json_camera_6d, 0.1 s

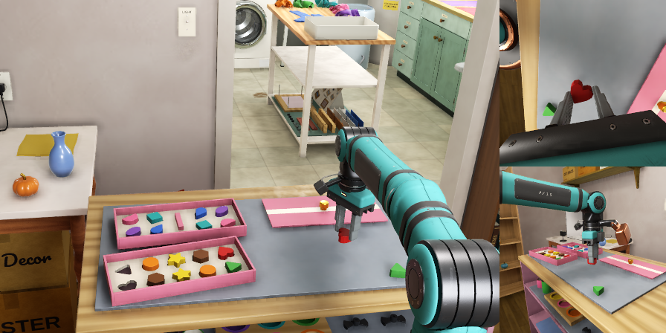R 232 154 1442, -4 90 44, -59 -38 72, 36. Base. Camera 852, 4 -90 -44
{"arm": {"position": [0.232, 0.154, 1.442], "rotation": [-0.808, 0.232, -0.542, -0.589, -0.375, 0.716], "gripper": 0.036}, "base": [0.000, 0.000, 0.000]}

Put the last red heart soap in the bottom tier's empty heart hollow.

{"arm": {"position": [0.158, 0.160, 1.420], "rotation": [-0.864, 0.183, -0.468, -0.501, -0.396, 0.770], "gripper": 0.029}, "base": [0.000, 0.000, 0.000]}
